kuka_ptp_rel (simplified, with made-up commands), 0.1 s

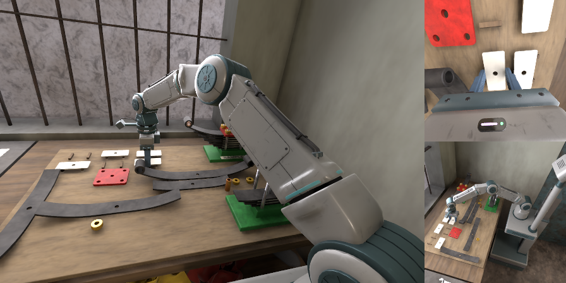R joints -18 59 15 60 -15 62 -58, 665 284 32, 0 0 -100, 100 1 0, 44. Torso joints 495. Base. Camera -32 256 462, 86 -27 -44, -25 -96 11

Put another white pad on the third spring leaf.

PTP_REL {A1 0.12, A2 -1.09, A3 0.16, A4 0.14, A5 0.15, A6 0.96, A7 -0.07}
GRIP(39.9)
